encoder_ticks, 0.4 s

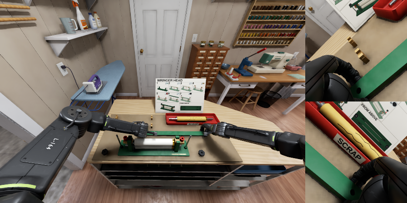R joints 77 58 -118 85 37 -25 70, 552 -360 26, 0 0 -100, 100 0 0, 27, tips 13 18 105, 20 57 105, 5 57 105, -8 33 52, -17 33 47. L joints 80 18 -123 86 34 -53 103, 551 50 26, 0 0 -100, -100 0 0, 27, tips 13 -19 104, 20 -59 105, 6 -58 105, -8 -34 52, -17 -33 47. Torso joints 809. Base. Camera 141 -1 669, 76 1 -65, 1 -100 0
2921,2712,703,3017,2474,1768,2843,27,13,18,105,20,57,105,5,57,105,-8,33,52,-17,33,47,2954,2252,651,3032,2432,1445,3223,27,13,-19,104,20,-59,105,6,-58,105,-8,-34,52,-17,-33,47,809,0,0,2048

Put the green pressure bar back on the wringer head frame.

3116,2797,651,3167,2628,1662,2713,12,15,39,99,18,47,103,5,46,101,-8,33,49,-17,33,44,3089,2314,683,3181,2539,1374,3174,12,15,-40,98,19,-48,102,5,-48,101,-8,-34,49,-17,-33,44,809,0,0,2048
